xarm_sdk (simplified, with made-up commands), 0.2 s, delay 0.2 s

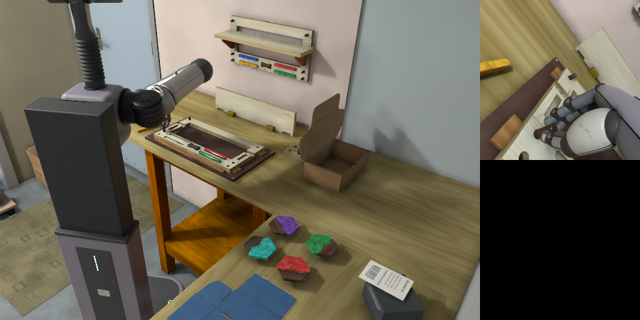R 447 -52 940, 5 -3 -100, 87 -50 6, 3, tips 13 30 104, 20 46 106, 6 47 105, -9 36 47. Base. Camera -1026 -652 1728, 84 14 -53, 17 -98 1
arm.set_servo_cartesian([446.6, -52.3, 939.7, 176.7, 0.1, 60.2])
arm.set_gripper_position(35)
arm.move_thumb(12.8, 30.1, 104.5)
arm.move_index(20.0, 45.6, 105.7)
arm.move_middle(5.6, 46.5, 105.1)
arm.move_ring(-9.0, 35.6, 46.6)
base.move(0.0, 0.0, 0.0)

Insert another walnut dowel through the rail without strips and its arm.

arm.set_servo_cartesian([444.4, -52.1, 919.7, 176.9, 0.2, 60.2])
arm.set_gripper_position(0)
arm.move_thumb(14.8, 49.7, 96.5)
arm.move_index(18.0, 36.1, 101.7)
arm.move_middle(4.6, 37.5, 100.1)
arm.move_ring(-9.0, 36.6, 46.6)
base.move(0.1, 0.1, 0.0)
